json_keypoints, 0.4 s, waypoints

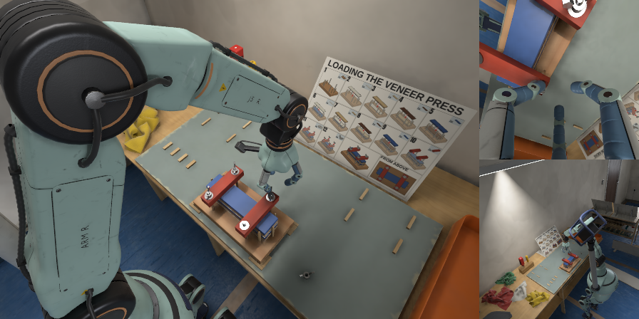R 415 -71 157, -1 0 -100, 100 -6 -1, 46, tips 0 -33 147, 26 15 146, -26 15 147. Base. Camera 92 -270 741, 43 43 -79, 64 -76 -7
{"arm": {"points": [415.8, -71.0, 277.4, 381.9, -69.4, 157.7, 447.6, -73.2, 157.1], "thumb": [0.0, -33.3, 147.2], "index": [25.7, 14.6, 146.2], "middle": [-25.9, 15.0, 146.5]}, "base": [0.0, 0.0, 0.000]}

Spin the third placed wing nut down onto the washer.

{"arm": {"points": [417.4, -98.5, 277.0, 385.9, -97.7, 157.2, 447.8, -101.3, 156.9], "thumb": [0.0, -27.6, 146.4], "index": [25.8, 14.6, 146.1], "middle": [-26.5, 14.5, 146.4]}, "base": [0.0, -0.1, 0.000]}
